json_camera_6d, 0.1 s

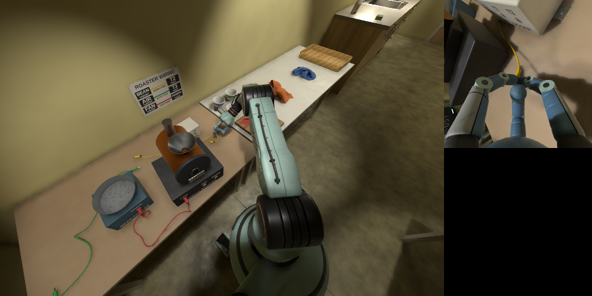R -40 -91 940, -64 72 28, 48 8 88, 7, tips 0 -9 142, 1 4 142, 18 -10 95. Base. Camera 772, 0 -58 -82
{"arm": {"position": [-0.040, -0.091, 0.940], "rotation": [-0.606, -0.693, 0.391, 0.476, 0.077, 0.876], "gripper": 0.007, "thumb": [0.000, -0.009, 0.142], "index": [0.001, 0.004, 0.142], "middle": [0.018, -0.010, 0.095]}, "base": [0.000, 0.000, 0.000]}

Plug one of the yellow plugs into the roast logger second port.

{"arm": {"position": [-0.041, -0.092, 0.959], "rotation": [-0.601, -0.705, 0.376, 0.500, 0.036, 0.865], "gripper": 0.000, "thumb": [0.000, -0.004, 0.139], "index": [0.001, 0.000, 0.141], "middle": [0.018, -0.010, 0.095]}, "base": [0.000, 0.000, 0.000]}
